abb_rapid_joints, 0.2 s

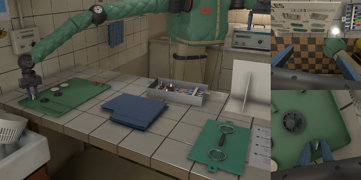R joints 67 81 -118 32 -45 62 -90, 394 -1178 17, 0 0 -100, 52 -86 0, 24. L joints 93 32 -82 114 -84 98 -151, 657 4 397, 0 0 -100, -81 -59 0, 110. Torso joints 857. Base. Camera 1707 -850 589, -90 18 -40, 20 98 0
T_ROB_R: MoveAbsJ [67.4,80.8,-118.4,32.4,-45.1,61.9,-90.3], vmax, fine, tool0;
T_ROB_R: g_MoveTo 24.4;
T_ROB_L: MoveAbsJ [93.2,31.8,-81.8,114.1,-83.8,97.6,-150.9], vmax, fine, tool0;
T_ROB_L: g_MoveTo 110.0;
Set_torso [856.7];
Set_base [0.0,0.0,0.0];

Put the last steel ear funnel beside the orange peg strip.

T_ROB_R: MoveAbsJ [68.2,81.2,-118.4,33.4,-46.1,61.7,-89.7], vmax, fine, tool0;
T_ROB_R: g_MoveTo 0.5;
